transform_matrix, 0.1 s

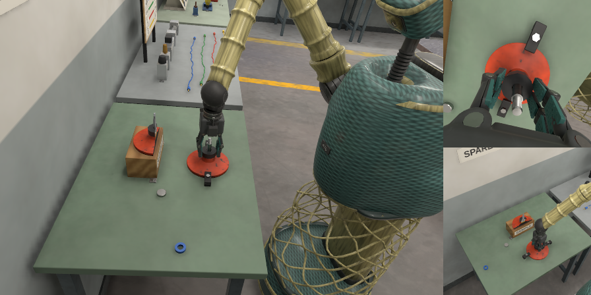R 593 -110 69, 0 0 -100, -100 7 0, 54. Base. Camera 788 780 790, -21 -76 -61, -98 19 9
matrix: -0.073 -0.997 0.005 0.593 -0.997 0.073 0.000 -0.110 -0.001 -0.005 -1.000 0.069; gripper: 0.054
base: 0.000 0.000 0.000

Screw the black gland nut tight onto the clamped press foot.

matrix: -0.067 -0.998 0.005 0.592 -0.998 0.067 0.001 -0.109 -0.001 -0.005 -1.000 0.068; gripper: 0.064
